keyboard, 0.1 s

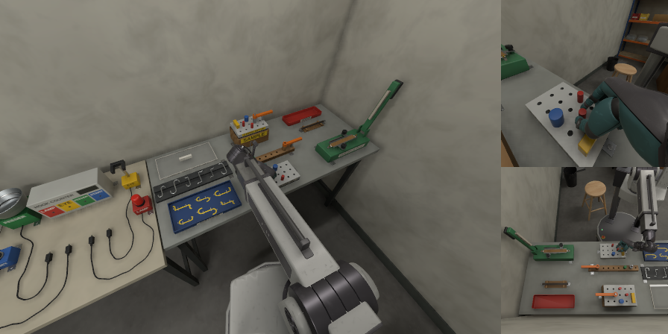R 110 730 551, 39 82 41, 73 0 -68, 0, tips 15 34 121, 16 64 122, 7 32 71, -8 28 66, -17 31 57. Base. Camera 784, 0 78 63, 100 0 0

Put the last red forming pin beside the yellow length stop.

> z7 thumb 0 -4 0 index 0 4 0 middle 0 0 3 ring 0 0 2 little -1 0 2
